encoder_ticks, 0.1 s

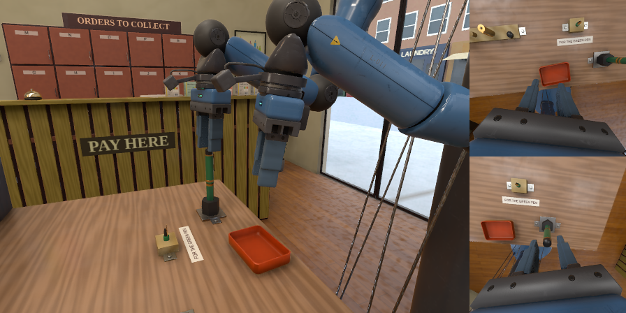R joints -21 19 98 0 -114 168, 515 -51 176, 5 2 -100, 55 -84 1, 37. L joints -11 -1 124 0 -114 -168, 424 150 171, 15 -3 -99, 3 -100 3, 36. Torso joints 831. Base. Camera 501 550 309, -7 -96 -26, -100 8 -1
1812,2266,3169,2048,747,3955,37,1924,2033,3458,2046,752,141,36,831,0,0,2048

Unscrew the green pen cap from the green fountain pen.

1811,2268,3100,2049,781,3954,37,1923,2032,3460,2046,752,142,36,831,0,0,2048
